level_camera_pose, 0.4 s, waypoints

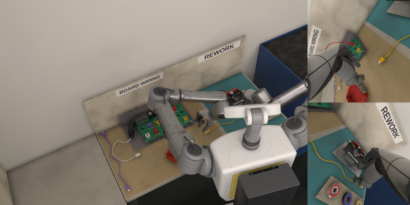R 415 1585 1296, 23 96 13, -46 -1 89, 15, tips 15 29 134, 16 73 135, 7 47 80, -11 43 71. L 120 1586 1151, -29 92 -25, 47 -9 -88, 15, tips 15 -28 134, 16 -73 135, 7 -47 80, -11 -44 71. Base. Camera 1690, -7 76 65, 100 10 0
R604896574523596513454499589015t500500500i500500500m500500500r500500500 L530896538471592475547491412015t500500500i500500500m500500500r500500500 B500500500

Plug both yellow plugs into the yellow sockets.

R625911591550582527453500588015 L546911550436571469543499410015r500500499
